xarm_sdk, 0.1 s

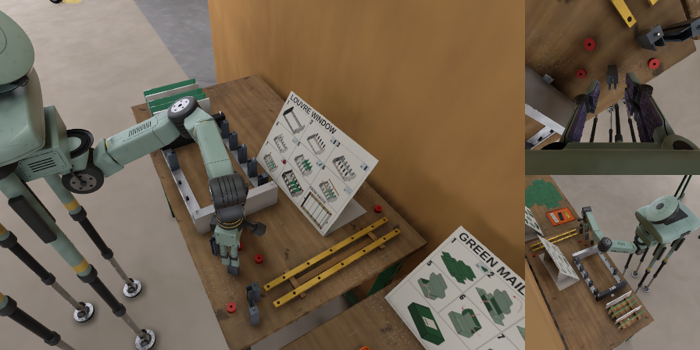R 526 -428 120, -1 0 -100, -63 -77 0, 42. Base. Camera 390 -849 871, 32 61 -72, 88 -47 0
arm.set_servo_cartesian([525.9, -428.4, 119.5, 179.9, 0.6, -39.4])
arm.set_gripper_position(298)
base.move(0.0, 0.0, 0.0)

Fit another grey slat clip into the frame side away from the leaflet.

arm.set_servo_cartesian([525.9, -428.4, 105.5, 180.0, 0.1, -38.4])
arm.set_gripper_position(234)
base.move(0.2, -0.1, 0.0)
